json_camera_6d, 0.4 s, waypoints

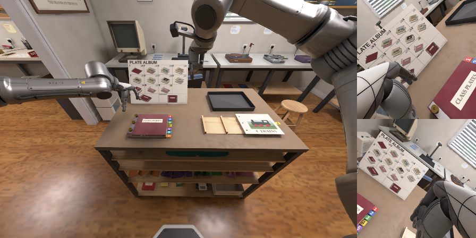R 59 -173 484, 0 74 67, 0 -67 74, 0, tips 22 48 87, 19 52 135, 7 47 80, -11 44 72. L -263 -88 674, 0 74 67, -34 63 -70, 104, tips 9 10 133, 26 -112 135, 6 -113 135, -11 -44 71. Base. Head 0 42. Camera 517, 0 -74 -67
{"right": {"position": [0.059, -0.173, 0.484], "rotation": [-1.000, 0.001, 0.001, 0.001, -0.670, 0.742], "gripper": 0.000, "thumb": [0.022, 0.048, 0.087], "index": [0.019, 0.052, 0.135], "middle": [0.007, 0.047, 0.080], "ring": [-0.011, 0.044, 0.072]}, "left": {"position": [-0.263, -0.088, 0.674], "rotation": [0.941, 0.226, -0.253, -0.340, 0.633, -0.695], "gripper": 0.104, "thumb": [0.009, 0.010, 0.133], "index": [0.026, -0.112, 0.135], "middle": [0.006, -0.113, 0.135], "ring": [-0.011, -0.044, 0.071]}, "base": [0.000, 0.000, 0.000], "head": [0.001, 0.732]}

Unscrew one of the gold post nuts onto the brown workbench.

{"right": {"position": [0.051, -0.172, 0.488], "rotation": [-1.000, 0.000, 0.001, 0.001, -0.671, 0.742], "gripper": 0.000, "thumb": [0.022, 0.048, 0.087], "index": [0.019, 0.052, 0.135], "middle": [0.007, 0.047, 0.081], "ring": [-0.011, 0.043, 0.072]}, "left": {"position": [-0.261, -0.088, 0.674], "rotation": [0.911, 0.275, -0.307, -0.412, 0.613, -0.674], "gripper": 0.104, "thumb": [0.009, 0.007, 0.134], "index": [0.026, -0.110, 0.135], "middle": [0.006, -0.111, 0.135], "ring": [-0.011, -0.043, 0.071]}, "base": [0.000, 0.001, 0.000], "head": [0.003, 0.733]}
